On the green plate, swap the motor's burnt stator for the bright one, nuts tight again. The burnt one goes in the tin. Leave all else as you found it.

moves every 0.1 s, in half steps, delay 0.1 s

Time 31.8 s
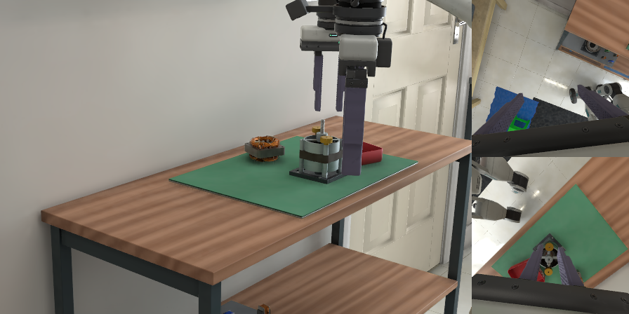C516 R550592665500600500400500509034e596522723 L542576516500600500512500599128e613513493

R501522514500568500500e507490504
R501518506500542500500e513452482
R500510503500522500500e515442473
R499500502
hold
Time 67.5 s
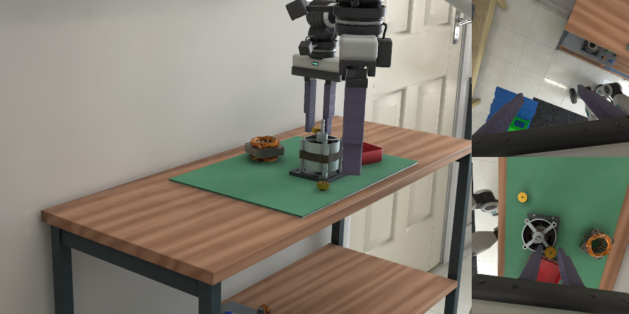C516 R547611689500600500422500563035e605517729 L542576517500600500512500599128e613513493

hold
R500500500
hold
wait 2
R500500500500488500500
R500500500500468500500e501518511
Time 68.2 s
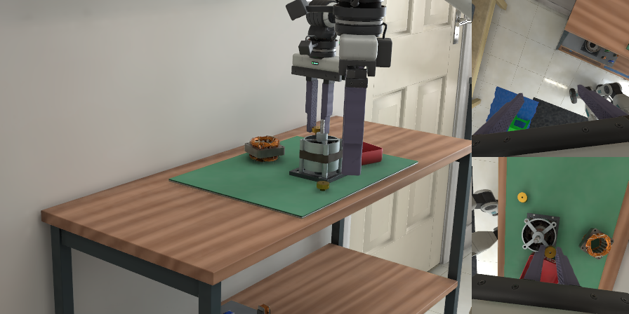C516 R547611689500600500422500563025e605517729 L542576517500600500512500599128e613513493

R500500500500442500500
R500500500500416500500
R500500500500402500500
R500500500500398500500
R500500500500396500500
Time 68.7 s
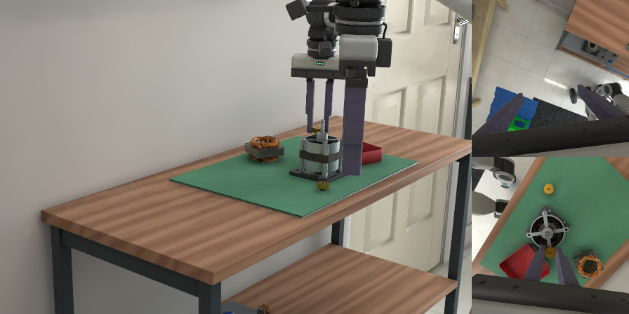C516 R547611689500600500400500508025e605522732 L542576517500600500512500599128e613513493

R500500500500396500500
R500500500500396500500
R500500500500396500500
R500500500500396500500e499510504
R500500500500398500500
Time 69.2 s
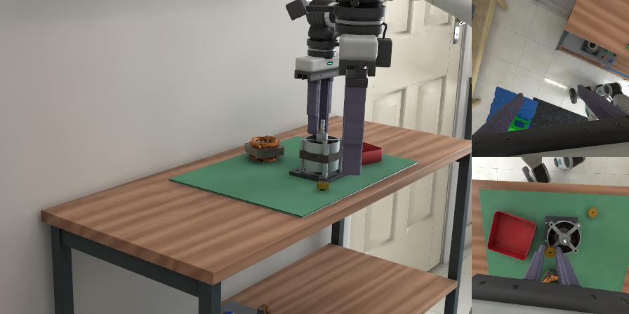C516 R547611689500600500438500422025e605527734 L542576517500600500512500599128e613513493

R500500500500398500500
R500500500500396500500e499508502
R500500500500396500500
R500500500500396500500
R500500500500396500500
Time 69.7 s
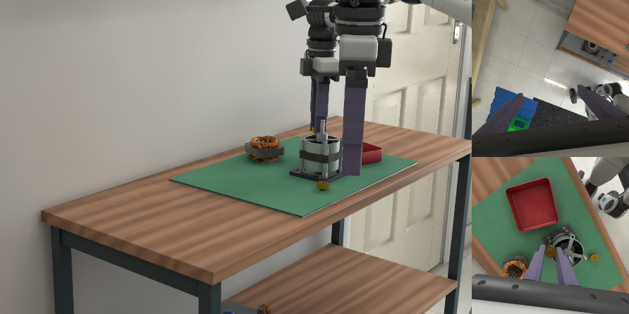C516 R547611689500600500530500404025e605529735 L542576516500600500512500599128e613513493

R500500500500396500500e499506502
R500500500500396500500
R500500500500396500500
R500500500500396500500
R500500500500396500500e500504500
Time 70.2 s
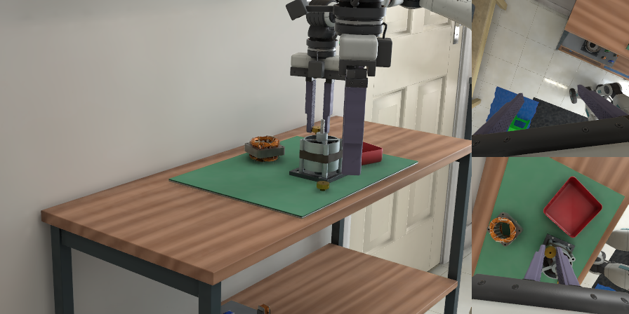C516 R547611689500600500596500471025e605532736 L542576517500600500512500599128e613513493

R500500500500396500500
R500500500500396500500
R500500500500396500500
R500500500500396500500e500506503
R500500500500398500500
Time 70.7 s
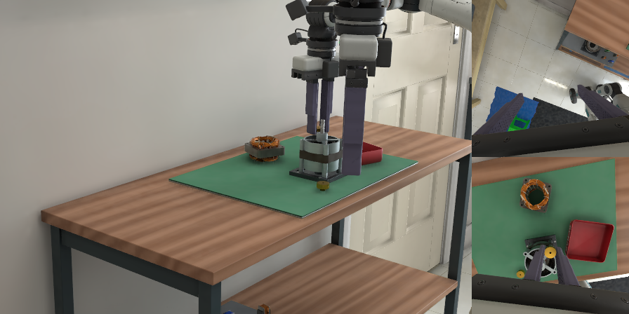C516 R547611689500600500578500563025e605535736 L542576517500600500512500599128e613513493

R500500500500398500500
R500500500500396500500e502502501
R500500500500396500500
R500500500500408500500
R500500500500428500500
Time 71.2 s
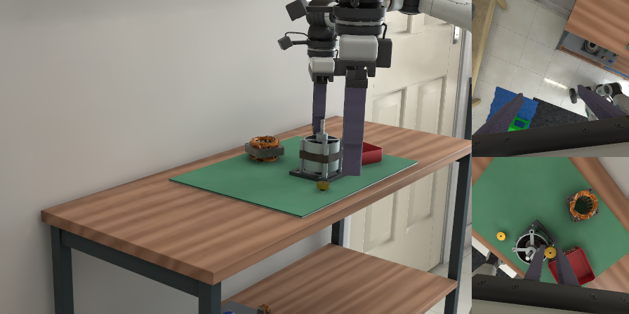C516 R547611689500600500492500600025e605536737 L542576516500600500512500599128e613513493

R500500500500454500510
R500500500500480500506
hold
hold
R500500500500512500500
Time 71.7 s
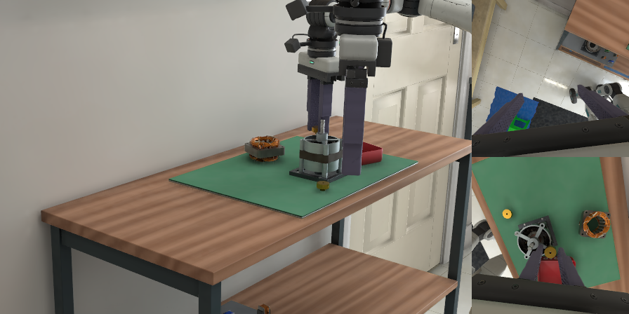C516 R547611689500600500456500590035e604537737 L542576517500600500512500599128e613513493

R500500500500532500500
R500500500500560500500e501490498
R500500500500584500500
R500500500500598500500
R500500500500604500500
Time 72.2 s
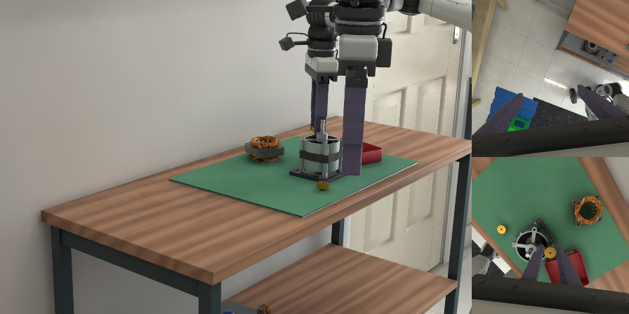C516 R547611689500600500496500600031e605536737 L542576516500600500512500599128e613513493

R500500500500604500500e501490498
R500500500500604500500
R500500500500604500500
R500500500500604500500
R500500500500604500500e501490498
